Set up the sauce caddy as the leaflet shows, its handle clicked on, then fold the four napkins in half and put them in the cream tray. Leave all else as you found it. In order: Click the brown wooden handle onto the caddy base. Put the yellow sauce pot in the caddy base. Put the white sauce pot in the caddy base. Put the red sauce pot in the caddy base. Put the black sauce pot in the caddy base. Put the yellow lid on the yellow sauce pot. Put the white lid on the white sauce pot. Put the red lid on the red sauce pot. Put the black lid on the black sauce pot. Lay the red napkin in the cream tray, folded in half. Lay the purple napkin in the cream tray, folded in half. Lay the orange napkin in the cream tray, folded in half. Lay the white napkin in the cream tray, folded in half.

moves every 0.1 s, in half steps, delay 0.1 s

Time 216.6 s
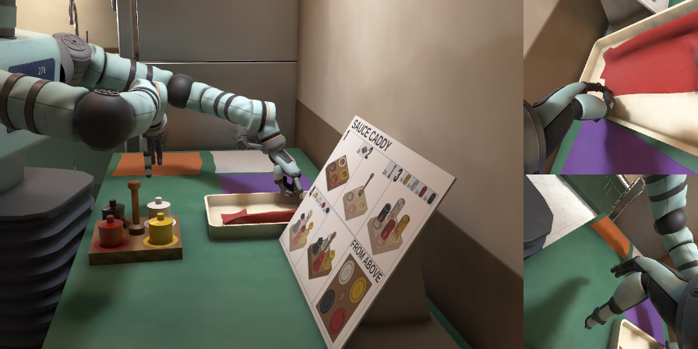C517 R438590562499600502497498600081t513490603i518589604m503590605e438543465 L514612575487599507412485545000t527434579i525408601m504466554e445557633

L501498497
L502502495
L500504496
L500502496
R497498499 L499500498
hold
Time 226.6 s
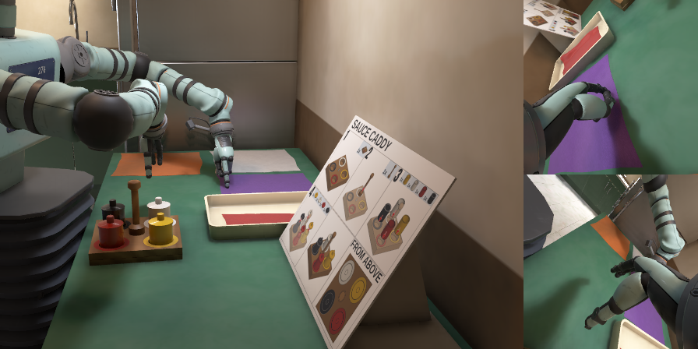C517 R438591562499600502497498600081t513490603i518589604m503590605e438543465 L472615622494599513457486589000t527434579i522405601m504466554e407545672

L460500495
L456500496i503503501
L454498496
L452498496i503504501
L452500496
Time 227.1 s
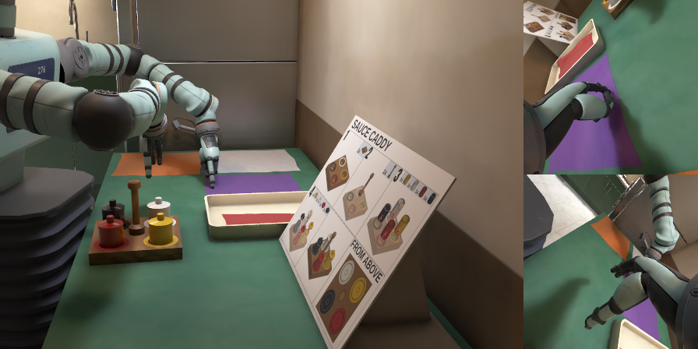C517 R438590562499600502497498600081t513490603i518589604m503590605e438543465 L461615621494599513457486589000t527434579i524407601m504466554e401539675

L451500495i502504501
L451498495
L454498496
L454500496i501503502
L452500496
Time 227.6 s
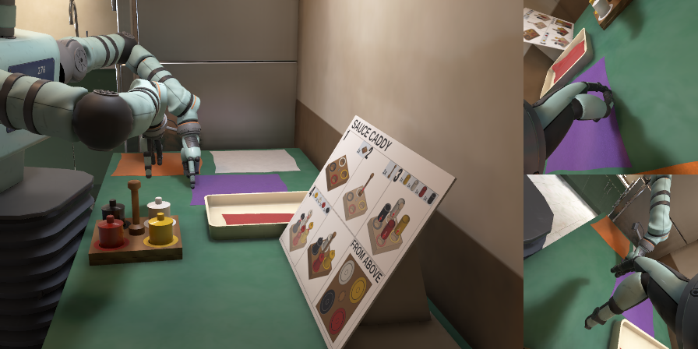C517 R438590562499600502497498600081t513490603i518589604m503590605e438543465 L449615620495599513457486589000t527434579i525408601m504466554e396530676

L452500496
L454500496
L458500496i501503501
L463500498
L468500498
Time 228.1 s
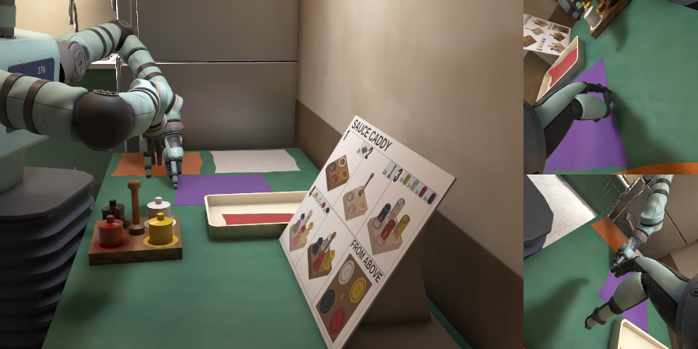C517 R438590562499600502497498600081t513490603i518589604m503590605e438543465 L439615619495599512457487589000t527434579i524407602m504466554e394522676

L472500498i502504501
L479500499
L485500501
hold
hold
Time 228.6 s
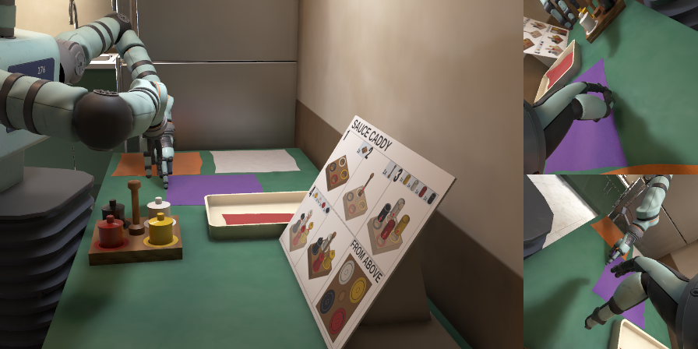C517 R438590562499600502497498600081t513490603i518589604m503590605e438543465 L435615619494599512457486589000t527434579i524407602m504466554e393519675

L496500500
hold
L496498500
R498496501 L498490501
R500496504 L504480500i501504501
R502498508 L513468498i499500500
R503500512 L519462498500502500500i499498499
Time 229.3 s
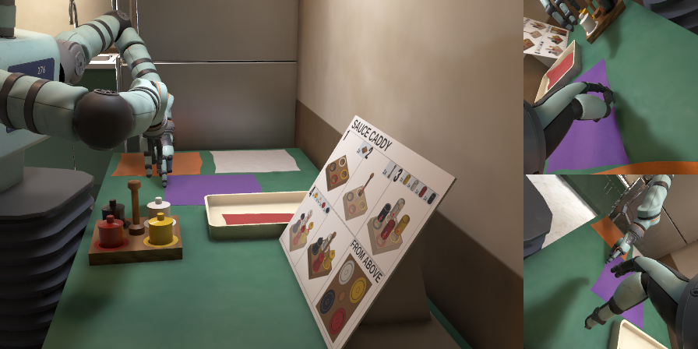C517 R438590563499600502497498600081t513490603i518589604m503590605e439543466 L435612619494599513457486589000t527434579i526411603m504466554e394515674

R506500517 L530460497497504499500i499497499
R506502522499498498500 L540464496497506499500
R508504527 L553474495496510500500
R509506533 L563484492495510498500
R510508535502498499500 L566490491494512496500
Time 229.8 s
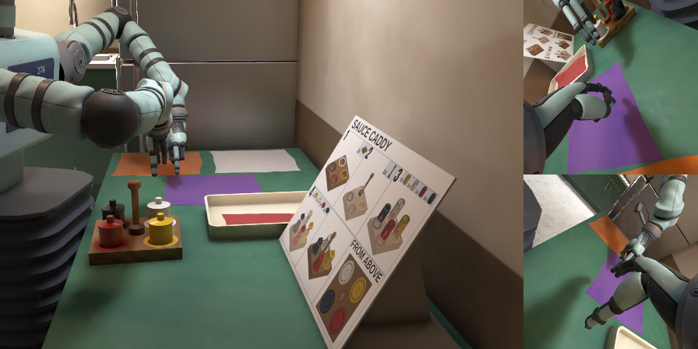C517 R441592571500600502496498600081t513490603i518589604m503590605e440544474 L449604618495599510463489592000t527434579i524408602m504466554e396521675

R510508535 L568492490494512496500e532576502
R510508535 L567492488494512496500
R510508535500498500500 L567492488494512496500
R508508536 L566494489494512496500
R509510538 L564496490494510496500
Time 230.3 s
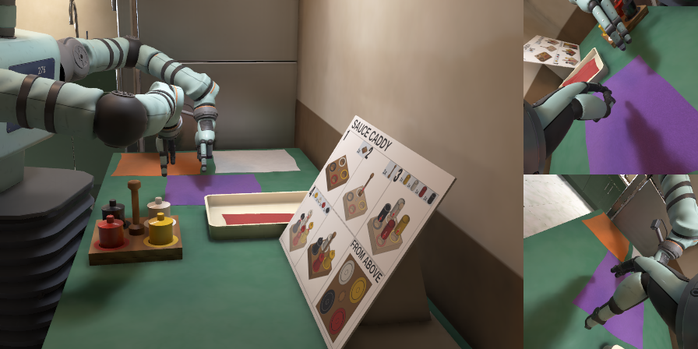C517 R445595581499600502494498600081t513490603i518589604m503590605e440546485 L469603615498600503475496597000t527434579i524408602m504466554e406540673

R510514544 L560498491495510498500
R508516549501498497500 L554500492496508497500
R507520552 L548504493496506497500
R506522555 L541506494496506497500
R505522553 L535506494498506496500
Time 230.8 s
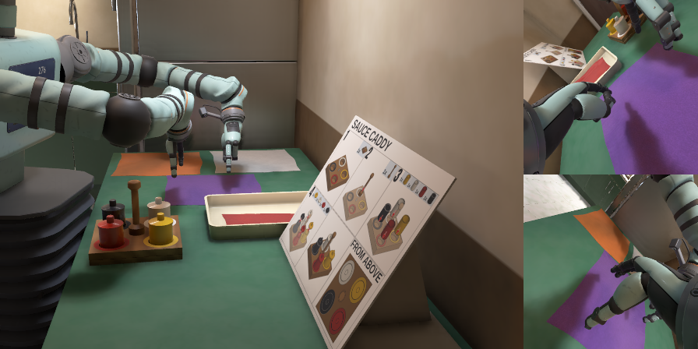C517 R448601594499600501493499600081t513490603i518589604m503590605e438550500 L483604613499600499482501598000t527434579i524408602m504466554e417551666

R502518546e486504553 L529504495498504496500
R500512533e489494541 L521502497499502498500
R501506520e491496528 L513502496
R500502509e494498516
hold
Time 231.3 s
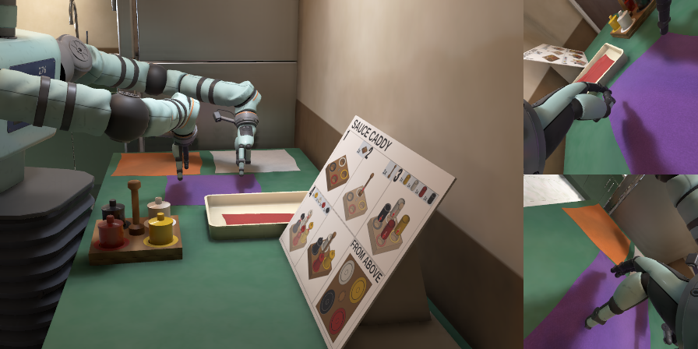C517 R449605604500600502493498600081t513490603i518589604m503590605e435550510 L490606612500600497485502599000t527434579i524408602m504466554e422554662

hold
hold
Lt500502502i499500500
Lt499513513i498500501m500501510
Lt494540526i496501502m500492534
Lt490563524i495503502m499465549
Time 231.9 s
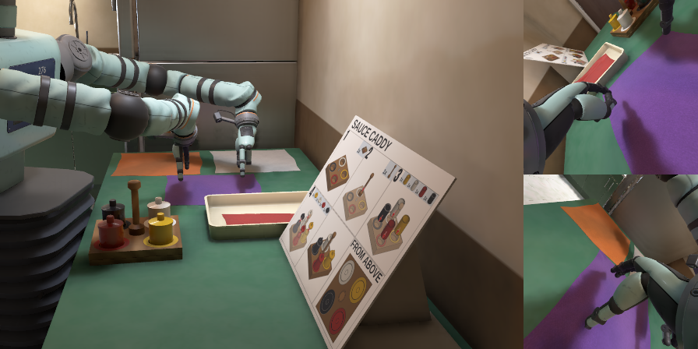C517 R449605604500600502493498600081t513490603i518589604m503590605e435550510 L490606612500600498485502599000t527446591i523408603m504468565e422554662

Lt489559514i495503502m499445541
Lt489544501m499450521
Lt493524496m499472504
Lm500489499
hold
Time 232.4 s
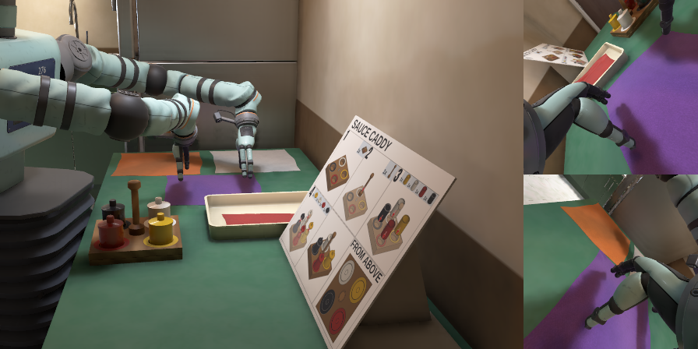C517 R449605604500600502493498600081t513490603i518589604m503590605e435550510 L490606612500600498485502599080t513510604i518411604m503412606e422554662

hold
R496504497 L499504498
R497514499e496502506 L499512498
R499522498e496498511 L499520498
R499526498e495500509 L499526498
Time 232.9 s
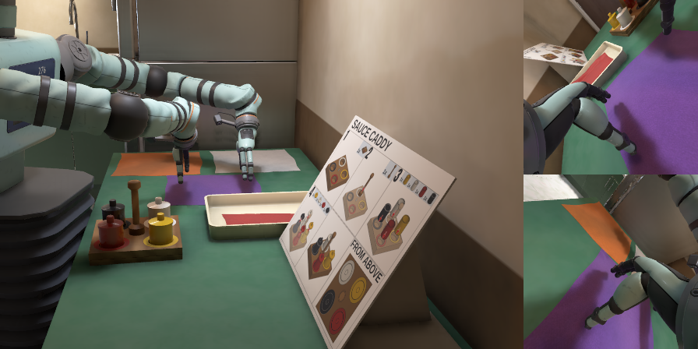C517 R449610604500600502493498600081t513490603i518589604m503590605e435550511 L490610612500600498485502599080t513511603i518411604m504411605e422555662

R496526497e495504509 L499526498
R496520497e495506509 L497520499
R496514497e495508507 L497512499
R497508499 L499508498
R499506498 L499506498
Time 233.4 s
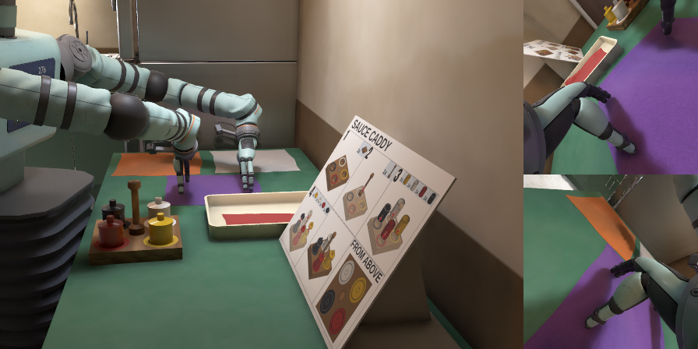C517 R449615604500600502493498600081t513490603i518589604m503590605e434551512 L490615612500600497485502599080t513511603i518411604m504411605e422559660

R498506496 L497504499
R496502497
L497500499
Rm501500500
Rt501499500 Lm500499500
Rm501499500
R499500498498500501500 L497498499502502499500
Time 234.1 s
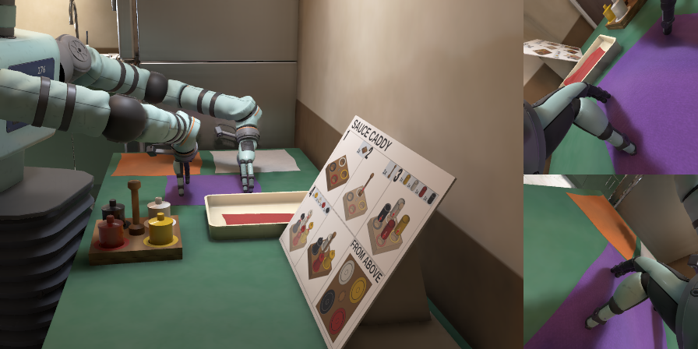C517 R449616604500600502494498600081t512490603i518589604m503590605e434552513 L490616612500600498485502599080t512511603i518411604m504411605e422559660

Rm501499500 L499498498504502500500
R496500497497500499500 L499498498503500501500
hold
hold
Rt500503501i500498501m501496501 Lt500497501i500506501m500503500
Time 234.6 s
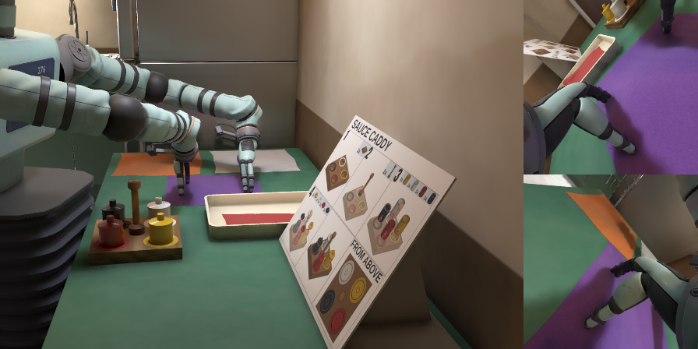C517 R449616604500600501494499600081t513489603i518589604m503590605e434552513 L490616612500600499486501599080t513511603i518411604m504411605e422559660

Rt500505501i500495501m500494500 Lt500495501i500508501m500505500
Li500508501m500505500
Rt500505501i500496501 Lt500495501i500506500m500506500
Rt500508501i500498500m500493501 Lt500493500i500505500m500506500
Ri500498500m500493501 Lt500493501i500505500m500506501
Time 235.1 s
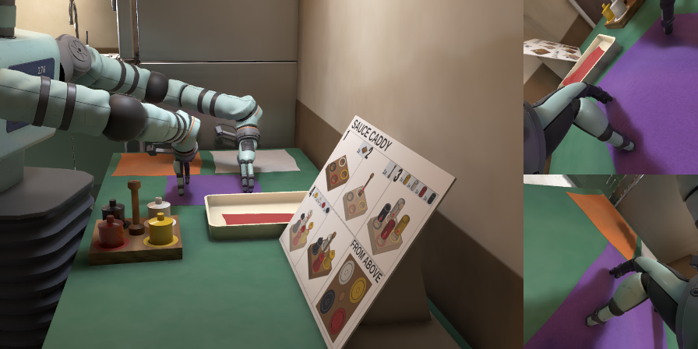C517 R449616604500600501494499600079t513493604i518584606m503586605e434551513 L490616612500600499486501599076t512506604i518421605m504414605e422559660

Rt500507501i500499500 Li500505500m500507500
R498500496t500506500i500500499m500494500 Lt500493500i500506500
Rt500505500i500500499 Lt500494500i500505500m500506500
Ri500505499m500494500 Li500506500m500506501
Rt500506500m500494500 Lt500494500m500506500
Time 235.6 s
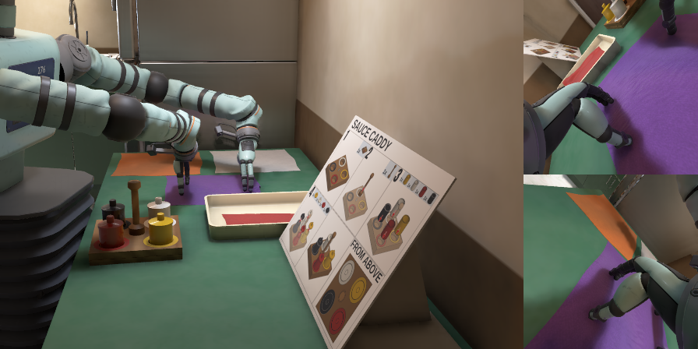C517 R449616604500600501494499600069t513500604i518583606m503580605e434551513 L490615612500600499486501599063t512499604i518428605m504420605e422559660

Rm500494500 Lt500493500i500506500
Rt500506500 Lt500494500i500505500m500505500
Rt500506500m500494500 Lt500494500i500505500m500505500
Rt500506500 L497500499t500494500i500505500m500505500
Rt500506500 Lt500494500i500505500m500505500
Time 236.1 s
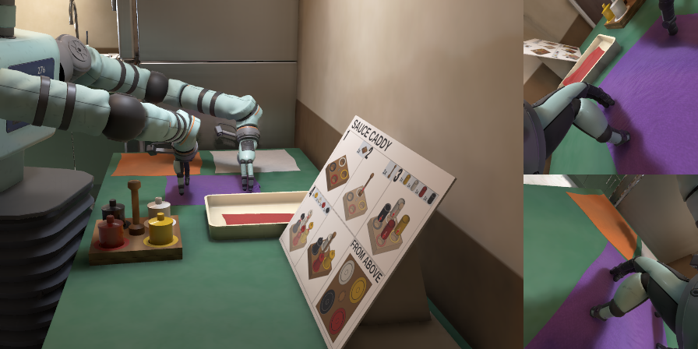C517 R449616604500600500494500600064t513504604i518586605m503576605e434551513 L490615612500600499486501599051t512494604i518432605m504428605e422559660

Rt500506500m500495500 Lt500494500i500505500m500505500
Rt500506500 Lt501494500m500505500
Rt500506500m500495500 Lt501494500i500505500m500505500
Rm500495501 Li500505500
Rt500506501 Lt500495500i500505500m500504500
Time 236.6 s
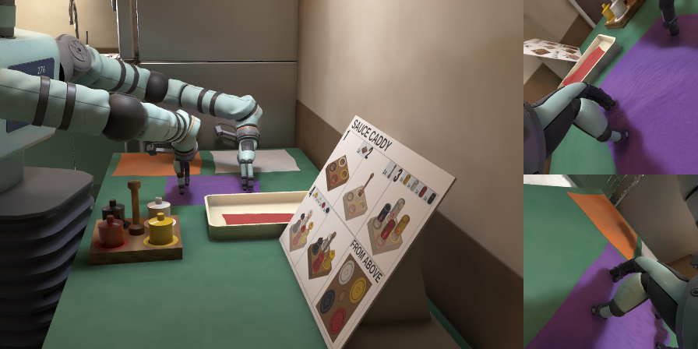C517 R449616604500600500494500600061t513507604i518586605m503574605e434551513 L490615612500600499486501599043t513490604i518434606m504434605e422559660

Rt500505500m500495500 Lt500495501i500505500m500504501
Rt500505500 Lt500495500m500504500
Rt500504500m500495500 Li500506499m500505500
Rt500504500m500495500 Lt500495500i500506500m500505500
Rm500495500 Lt500495500m500505500
